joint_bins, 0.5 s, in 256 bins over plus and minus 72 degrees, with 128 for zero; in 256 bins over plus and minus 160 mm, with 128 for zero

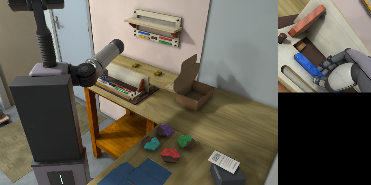R joints 111 38 42 104 -126 -72 126, 542 -208 924, 9 -7 -99, 68 -73 11, 8, tips 13 28 104, 20 48 106, 6 49 105, -8 36 47. Torso joints 825. Base. Camera -967 -332 1728, 85 -8 -53, -9 -100 1

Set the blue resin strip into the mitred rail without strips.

128 129 129 125 133 132 123 0 128 128 128 128 128 128 128 128 128 128 128 128 128 128 128 128
